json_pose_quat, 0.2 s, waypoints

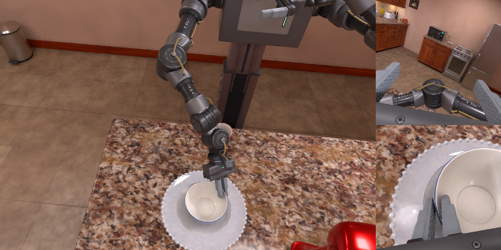R 749 -125 77, 60 24 -77, 55 -82 17, 11. L 403 -104 609, 31 -95 -7, -94 -32 12, 110. Camera 1175 -253 956, -64 -2 -77, -8 100 4
{"right": {"position": [0.749, -0.125, 0.077], "rotation": [0.019, -0.890, -0.300, -0.342], "gripper": 0.011}, "left": {"position": [0.403, -0.104, 0.609], "rotation": [0.431, 0.617, -0.393, 0.528], "gripper": 0.110}}

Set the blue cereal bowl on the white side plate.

{"right": {"rotation": [0.018, -0.890, -0.300, -0.342], "gripper": 0.026}, "left": {"position": [0.402, -0.104, 0.609]}}
